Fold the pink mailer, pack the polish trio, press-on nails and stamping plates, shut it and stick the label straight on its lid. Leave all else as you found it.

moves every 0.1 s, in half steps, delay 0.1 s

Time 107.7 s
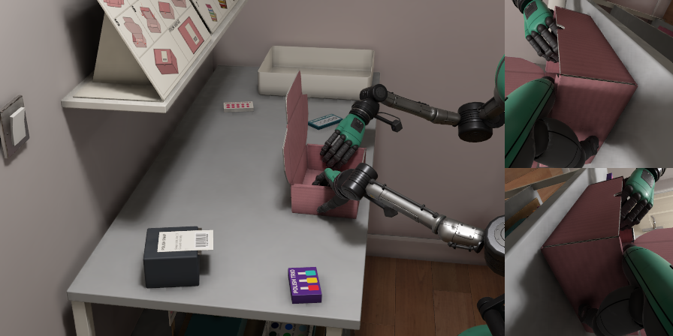C527 R545724688441580493491484402007t512538623i522560624m504560624r487561621l471562609e649713733 L533721631447580529471515405007t511462622i521440624m505440625r488439622l472437610e612693543

R494532499i500502500m500501500l500502500
Ri500501500
Rt501501499i500499500 Lt501499499i500501500
Ri500498500 Li500503500
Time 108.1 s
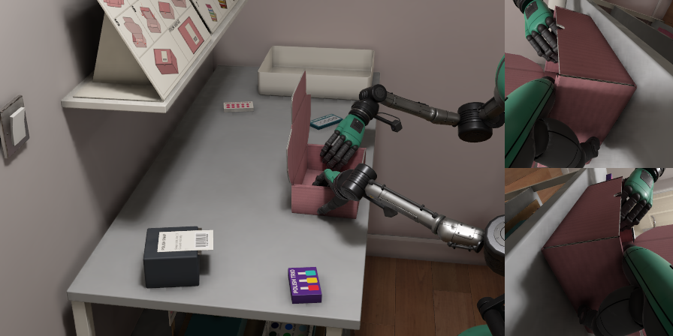C527 R545724688442581492491484402010t512536623i522562624m504562624r487563621l471565609e649713733 L533721631448580529471515405011t512464622i521438624m505438625r488437622l472435610e612693543

hold
Rt501502499
hold
Lt503507503i500497501m499502501r500503500l500504499
Rt501502500 L496520499m499504501r500505500l500505499
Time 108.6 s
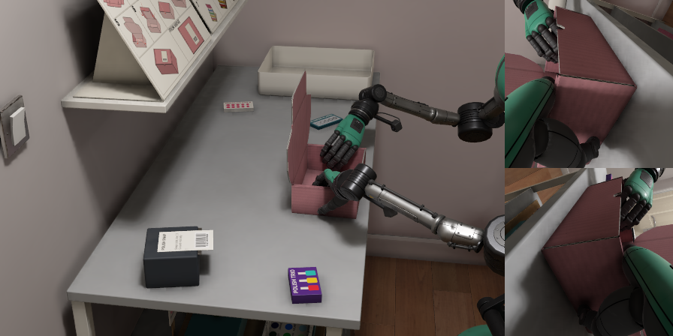C527 R545724688442581492491483402009t513537622i522560624m504562624r487563621l471565609e649713733 L533721631448581529471515405010t513464622i521440625m505438625r488437622l472435610e612693543

L496514499499502504500t502506502m500504500r500505500
Rt501503500 L494506499499504504500t501494499i500504499m500502499l501500500
L494496499499504504500t502478493i499513496m501505497r500504499l501501500
L494490500t504466485i499519493m500508496r501506498
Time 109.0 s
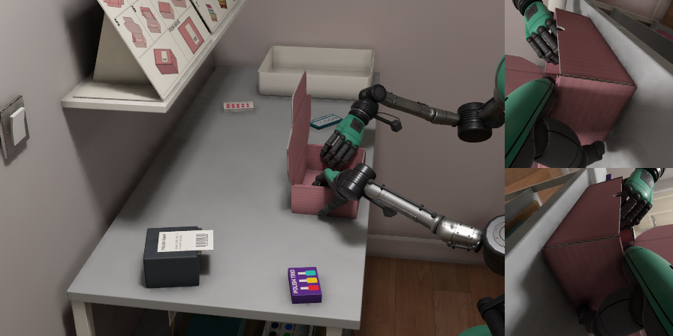C527 R545724688442581492491483402009t513537622i522560624m504562624r487563621l471565609e649713733 L533721631449581529470515406015t515469624i521438625m504441625r487441622l472439609e612693543

Rt500503499 L494486500500502502500t504469484i499517493m500509496r501506497
L496490501t504469484i499518493m500510496r501507497l500502500
L496496501502502500500t503470484i499518492
Rt500503498 L496500499r500506498
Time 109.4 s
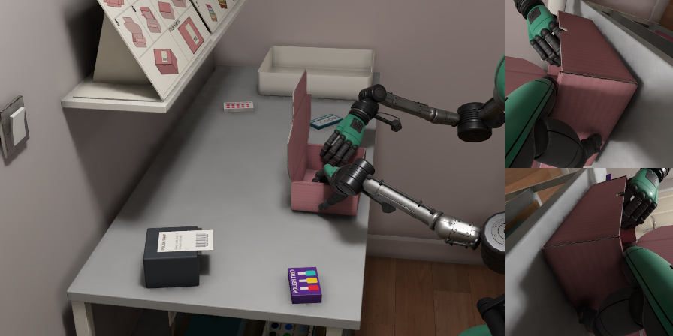C527 R545724688442581492491483402008t513537622i522560624m504562624r487563621l471565609e649713733 L533719631448580529468514406004t516461622i520443624m503442625r488442622l473439609e611692544

Lt503473486i501516493m501508496l500503499
Rt500504498 Lt502476489i501514494m501507496r500505498
Lt502479491i500513495m501507497
Lt501480492i499511496m501506498l500502500
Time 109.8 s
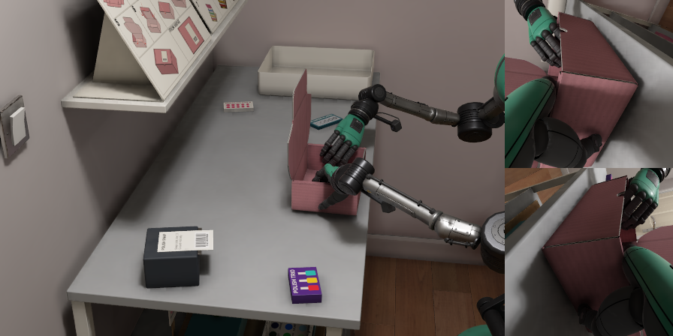C527 R545724688442581492491483402008t513538621i522560624m504562624r487563621l471565609e649713733 L533718631448580530467514407004t516462623i521443625m504443625r487442622l473440609e611692544

L494502499t501482493
Rt500505498 Lt501483493i499510496m500505497
L494506499t500485494i499509496m500505497r501504498
L494510499m500504498
Rt501505498 L496516499t500484494m500505498
Rt501506498 L496522499t500480492i499512496l500503499
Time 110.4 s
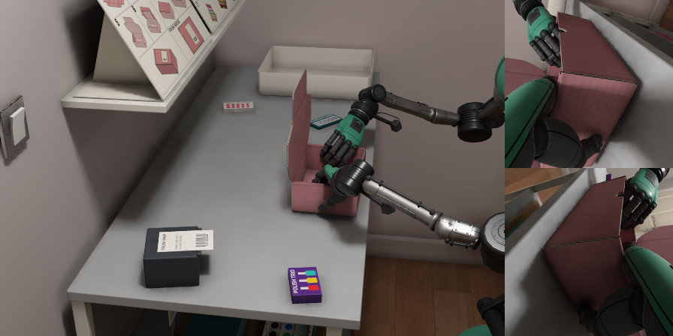C527 R545724688442581492491483402008t513538621i522560624m504562624r487563621l471565609e649713733 L533719631448580530467514407005t516462623i521443625m504442625r488442622l473440610e611692544

L496524499t501479491i499513495m500507497
L496524501t501478491i499514495m500508497
Rt501507498 L496528501l501502500
L496530499t501479491m500507497
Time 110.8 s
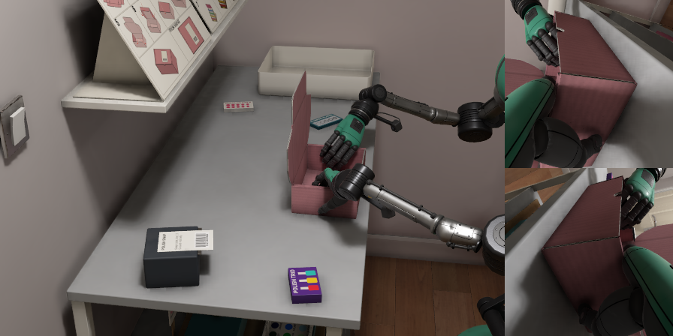C527 R545724688442581493490484402008t513538621i522560624m504562624r487563621l471565609e649713733 L533721631448579531467515407004t516462623i521443625m504443625r488442621l472441609e612693544

Rt501507498 Lt501480492i500512495m501506497r500503499
L494530500t502481493i500511496l500502499
Rt501507498 Lt502482493m501505498
Rt501508498 Lt502483493i499510496
Lt501487495i499508497m500504498r500502499l500501500
L494526500t500496499i500503499m500501499r500501500
L494520500t500501500i500499500m500499500r500499500l500499500
Rt501508497 L494512500t500501500i500499500m500499500r500499500
